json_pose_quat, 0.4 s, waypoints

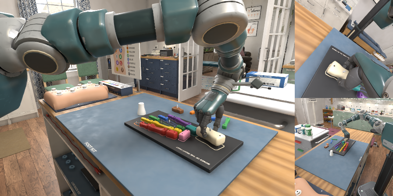R 204 -580 64, 1 0 -100, -52 85 0, 22, tips 15 20 124, 15 70 125, 6 45 63, -10 42 56, -22 42 51. Base. Camera -339 -373 362, 95 0 -30, -1 -100 -4
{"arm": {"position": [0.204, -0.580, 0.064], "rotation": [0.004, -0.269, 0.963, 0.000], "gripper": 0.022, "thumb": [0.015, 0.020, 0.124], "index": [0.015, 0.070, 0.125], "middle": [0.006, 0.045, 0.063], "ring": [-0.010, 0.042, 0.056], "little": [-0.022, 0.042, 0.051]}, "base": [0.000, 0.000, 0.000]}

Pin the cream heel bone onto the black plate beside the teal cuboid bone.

{"arm": {"position": [0.204, -0.580, 0.056], "gripper": 0.007, "thumb": [0.016, 0.033, 0.121], "index": [0.017, 0.056, 0.122], "ring": [-0.011, 0.042, 0.057], "little": [-0.021, 0.041, 0.052]}}
